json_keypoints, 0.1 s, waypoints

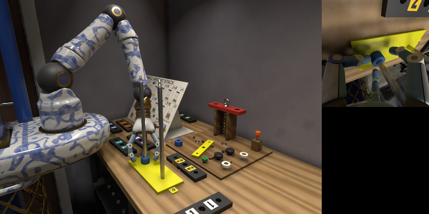R 304 -152 30, -22 -40 -89, -45 -77 45, 57, tips 0 -20 133, 39 22 147, -38 22 147. Base. Camera -6 -786 431, 50 82 -28, 85 -53 -3
{"arm": {"points": [329.9, -104.3, 137.1, 320.8, -122.5, 12.8, 286.4, -181.5, 47.5], "thumb": [0.0, -19.6, 132.6], "index": [39.1, 22.0, 146.9], "middle": [-38.3, 22.2, 147.2]}, "base": [0.0, 0.0, 0.000]}

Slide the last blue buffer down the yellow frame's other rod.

{"arm": {"points": [341.5, -66.1, 187.0, 335.3, -85.8, 62.8, 314.2, -150.4, 97.5], "thumb": [0.0, -19.7, 132.6], "index": [39.5, 22.3, 146.8], "middle": [-38.4, 22.6, 147.2]}, "base": [0.4, 0.1, 0.000]}
